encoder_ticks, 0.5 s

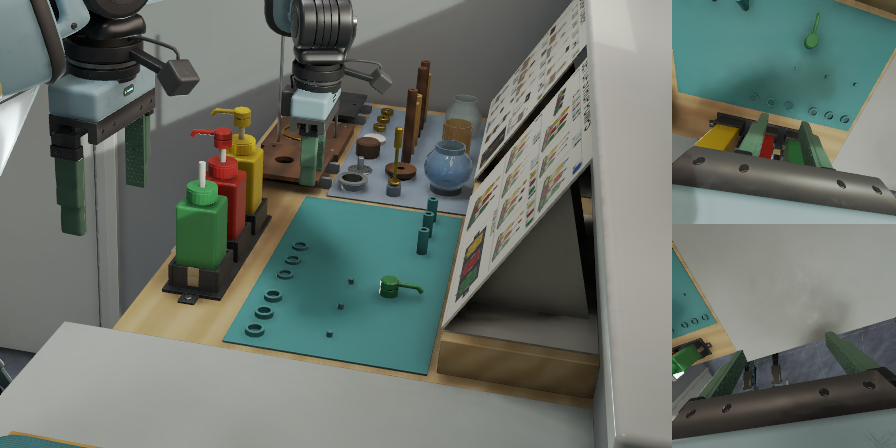R joints 138 53 -85 109 -70 107 -121, 443 -263 309, 0 -1 -100, 0 -100 1, 110. L joints 134 45 -107 106 101 -83 66, 490 222 162, -1 1 -100, 12 -99 -1, 43. Torso joints 409. Base. Camera 887 -1062 717, -24 87 -43, 95 30 6
3617,2650,1081,3288,1250,3260,677,110,3572,2561,832,3260,3195,1104,2796,43,409,0,0,2048

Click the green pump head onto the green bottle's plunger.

3616,2651,1080,3289,1250,3259,677,110,3444,2400,807,2925,3174,1186,2640,43,409,0,0,2048
